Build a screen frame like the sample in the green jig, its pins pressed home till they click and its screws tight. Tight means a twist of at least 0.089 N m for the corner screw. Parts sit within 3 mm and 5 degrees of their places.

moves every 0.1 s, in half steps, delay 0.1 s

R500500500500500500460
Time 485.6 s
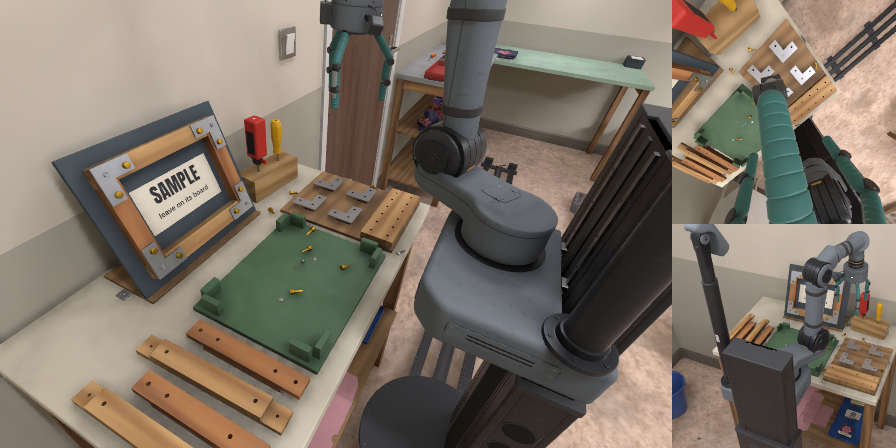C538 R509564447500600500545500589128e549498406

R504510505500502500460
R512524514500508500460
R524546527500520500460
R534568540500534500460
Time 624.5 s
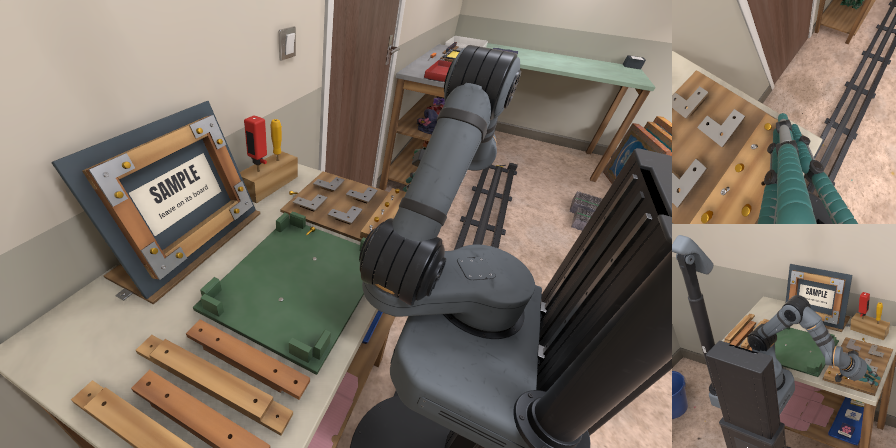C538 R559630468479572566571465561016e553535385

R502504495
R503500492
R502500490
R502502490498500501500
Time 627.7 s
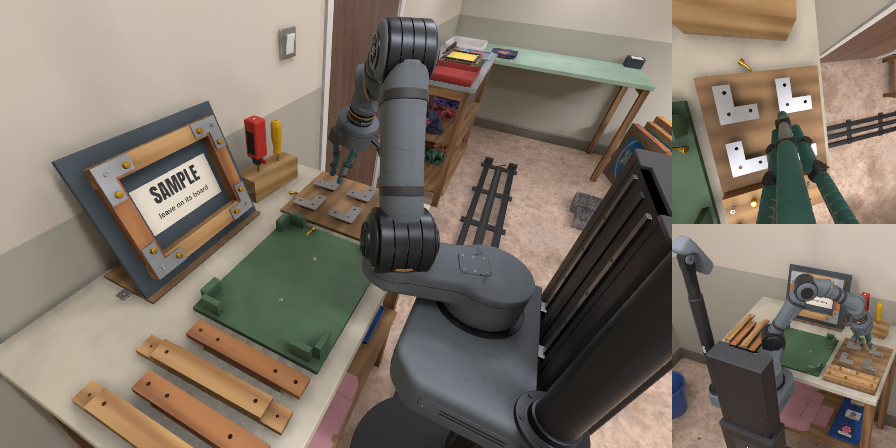C538 R505625468483595525480472594023e525528396

R389504505483440490500
R388508506482444492500
R398520506485450495500
R415532503489460500500
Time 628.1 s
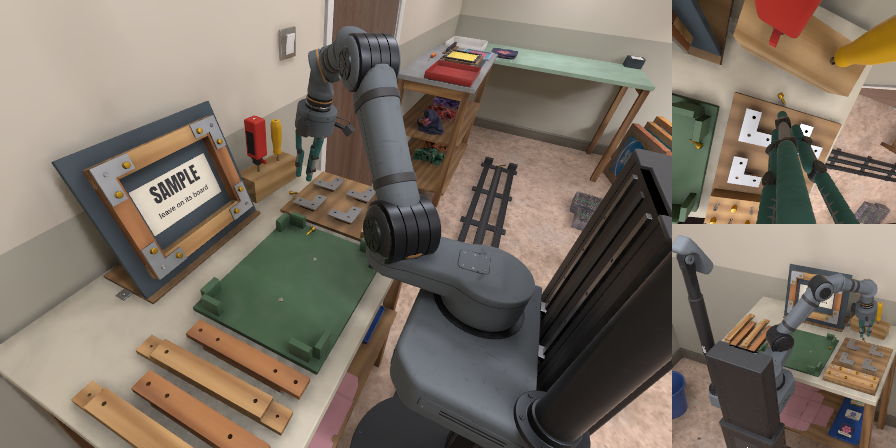C538 R481626470486599504440489579023e514537412

R444538500493472503500
R471538499494484502500
R489528500497492503500
R496516502
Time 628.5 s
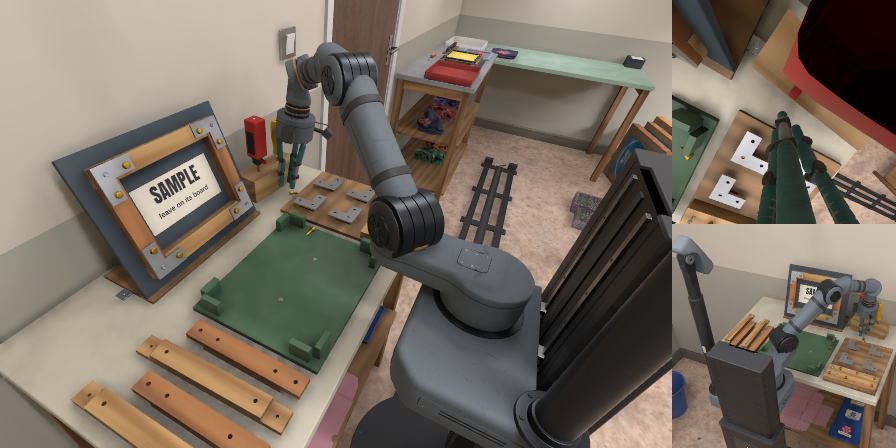C538 R471634470487599495426494567023e506547422

R502508499
R499504498
hold
hold
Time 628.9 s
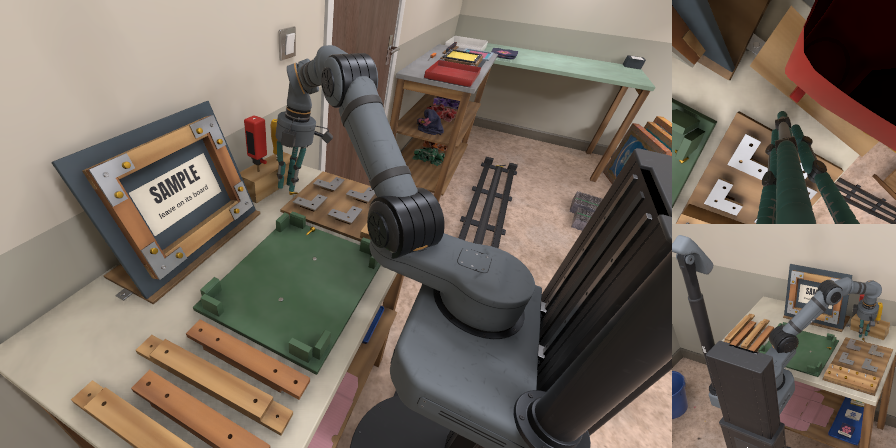C538 R470636470486599495426493566023e506548423

hold
R501514502
R499528503502502499500
R499530503
R500522500
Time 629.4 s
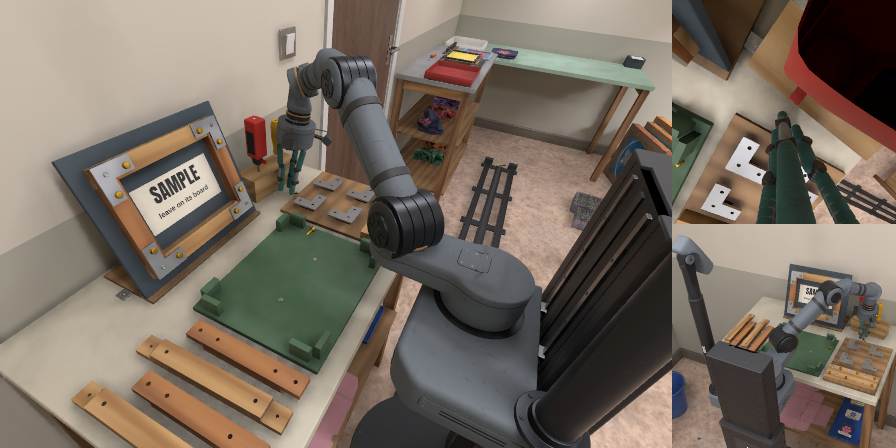C538 R470639470486599496426492567023e506549423

R504512500
R504504500500500500491
R503502501
hold
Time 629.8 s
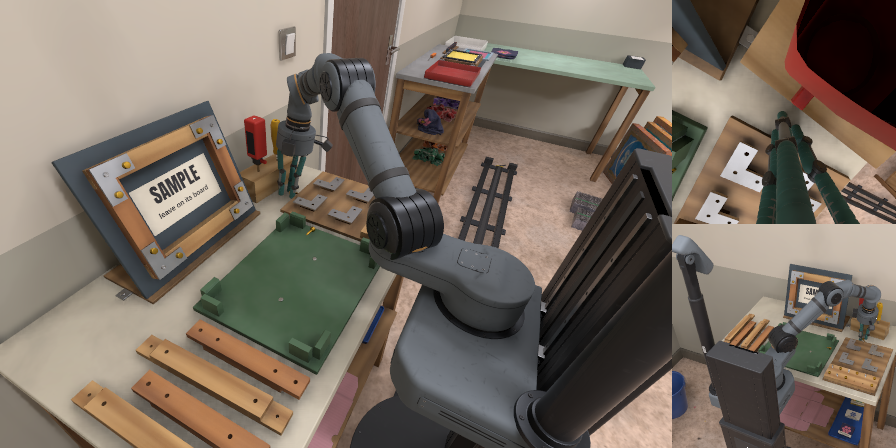C538 R471642470486599496426492567023e506550423

hold
hold
hold
hold
R498482501
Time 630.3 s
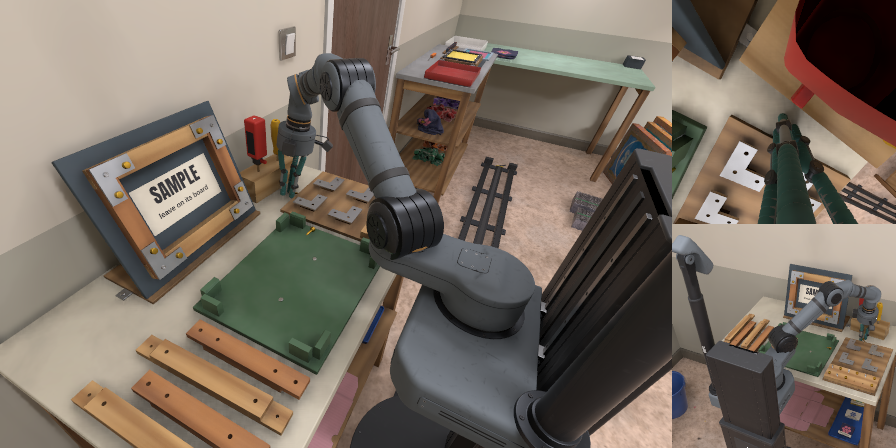C538 R471642470486599496426492567016e506550423

R500460500500502500500
R512436497502518495500
R526424495504538490500
R545434488507552486500
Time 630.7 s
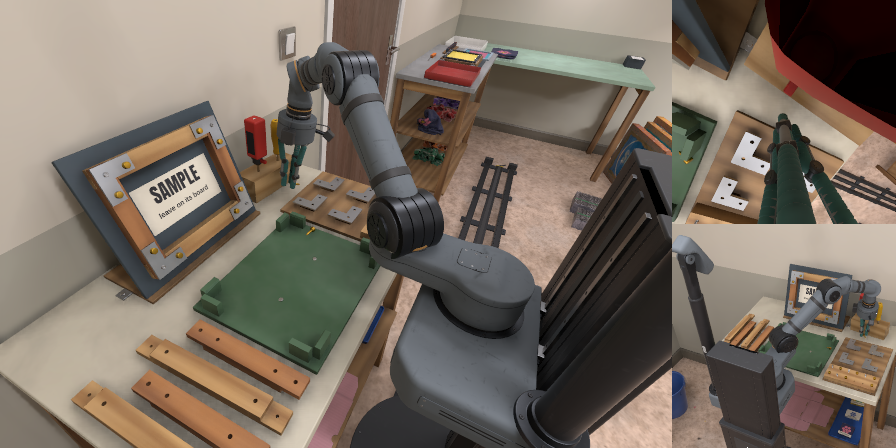C538 R473632470488599499433493574016e507546421

R563454485511558485500
R572474481514562486500e509466433
R574488480514564488500
R571496479517564489500
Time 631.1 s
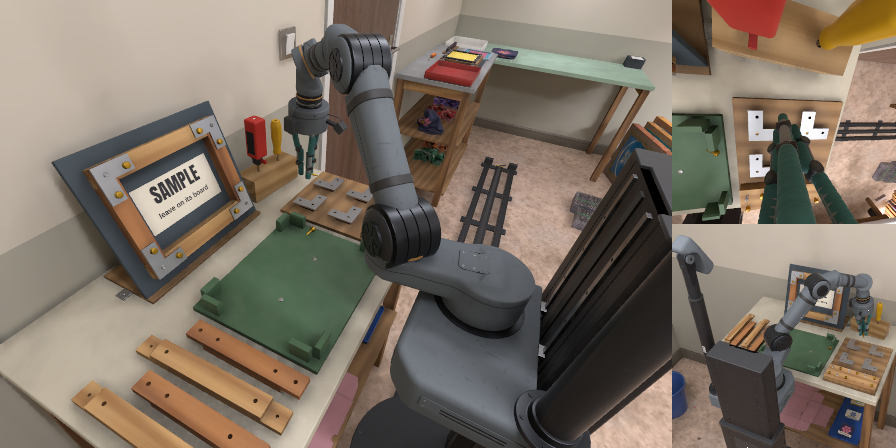C538 R486623467499599510471490595016e509537408

R571500483520562490500
R567500483521560493500
R566500481524562494500
R566500481524562496500
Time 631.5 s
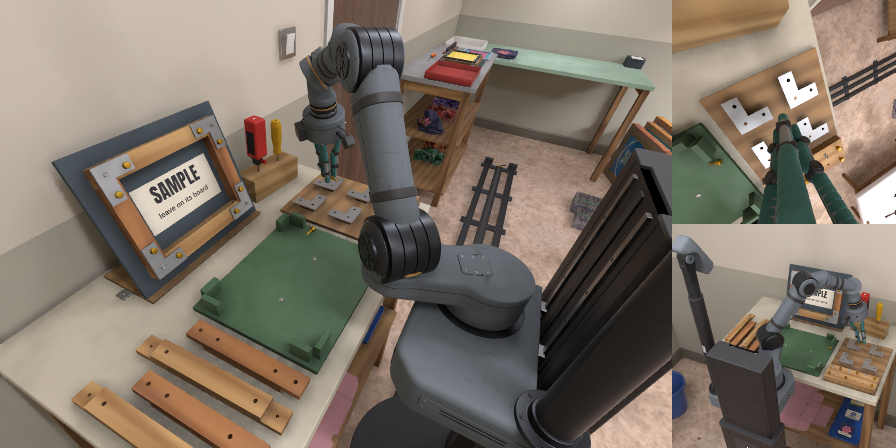C538 R501622463512597523516475595016e512532396

R565498484525560498500
R565500484529558501500
R565500484531556502500
R566498481534556503500
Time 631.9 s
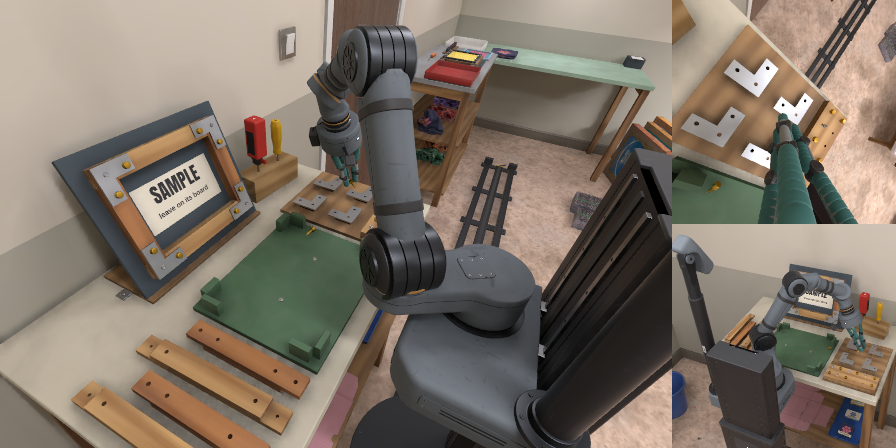C538 R516622460524591534556458572016e514530385

R566498481535556505500
R566500481535554507500
R570500481536552509500
R572500481540550512500
